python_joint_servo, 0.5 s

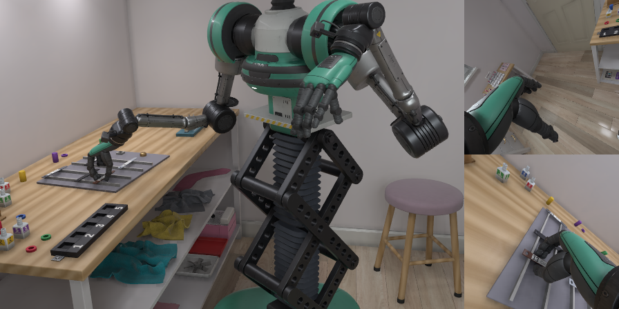R joints 0 16 9 104 -15 -77 53, 438 -427 26, 2 -3 -100, 54 -84 4, 20, tips 15 29 124, 23 64 125, 7 65 126, -10 40 66, -21 39 60. L joints -4 44 50 138 65 -109 9, 322 404 333, 0 0 -100, -100 0 0, 96, tips 15 12 123, 21 -106 124, 4 -106 125, -13 -107 122, -28 -104 102. Torso joints 298. Base. Camera 1012 1027 576, -58 -75 -31, -79 62 -4
right.servo_j([0.004, 0.273, 0.158, 1.809, -0.255, -1.351, 0.923])
right.gripper.move(0.020)
right.move_thumb(0.015, 0.029, 0.124)
right.move_index(0.023, 0.064, 0.125)
right.move_middle(0.007, 0.065, 0.126)
right.move_ring(-0.010, 0.040, 0.066)
right.move_little(-0.021, 0.039, 0.060)
left.servo_j([-0.073, 0.766, 0.873, 2.403, 1.135, -1.897, 0.151])
left.gripper.move(0.096)
left.move_thumb(0.015, 0.012, 0.123)
left.move_index(0.021, -0.106, 0.124)
left.move_middle(0.004, -0.106, 0.125)
left.move_ring(-0.013, -0.107, 0.122)
left.move_little(-0.028, -0.104, 0.102)
torso.move(0.298)
base.move(0.000, 0.000, 0.000)

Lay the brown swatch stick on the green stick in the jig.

right.servo_j([0.003, 0.272, 0.158, 1.809, -0.255, -1.350, 0.923])
right.gripper.move(0.008)
right.move_thumb(0.015, 0.034, 0.124)
right.move_index(0.023, 0.058, 0.125)
right.move_middle(0.007, 0.056, 0.126)
right.move_little(-0.022, 0.039, 0.059)
